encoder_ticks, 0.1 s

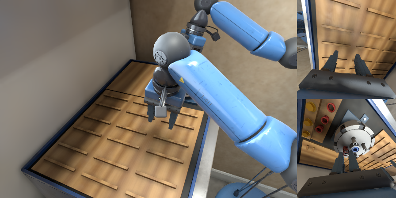R joints -12 11 110 17 -106 -41, 507 -66 110, 17 32 -93, -86 51 1, 18. L joints -4 -2 123 0 -113 -71, 426 189 82, 14 -1 -99, 96 25 13, 52. Torso joints 832. Base. Camera 208 501 476, 49 -59 -64, -80 -60 -6
1917,2173,3297,2238,840,1582,18,2000,2026,3443,2050,764,1238,52,832,0,0,2048

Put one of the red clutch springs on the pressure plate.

1918,2176,3291,2240,837,1583,33,2000,2026,3443,2050,764,1238,52,832,0,0,2048
